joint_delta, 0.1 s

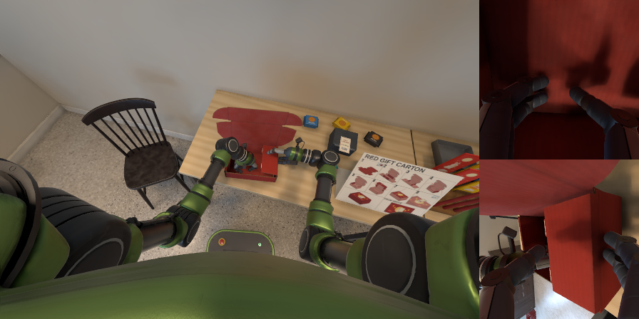R joints 17 1 84 87 -92 75, 514 -129 920, 29 69 -66, -3 -68 -73, 73, tips 0 -27 148, 12 63 147, -12 64 147. L joints -19 7 82 41 -76 102, 476 -1 821, 1 -5 -100, -2 -100 5, 26, tips 0 22 145, 12 -21 147, -12 -21 147. Torso joints 715. Base. Camera 92 3 1700, 45 3 -89, 7 -100 0

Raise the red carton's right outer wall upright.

R479493533448523515492t500507499i500500500m500495501 L505503482509506485506t500500500i500497502m500491503 B500500500
